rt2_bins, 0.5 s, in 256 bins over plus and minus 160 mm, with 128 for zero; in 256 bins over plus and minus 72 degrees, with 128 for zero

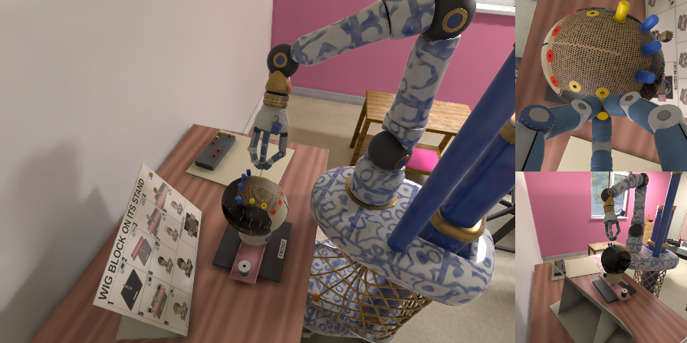R 318 245 319, -10 43 -90, 99 10 -6, 4, tips 0 -8 146, 9 6 146, -9 6 146. Base. Camera 51 697 823, 37 -59 -71, -84 -55 2

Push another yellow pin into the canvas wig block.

0 126 136 119 126 127 129 198 128 128 128 128 128 128 128 128 128 128 128 128
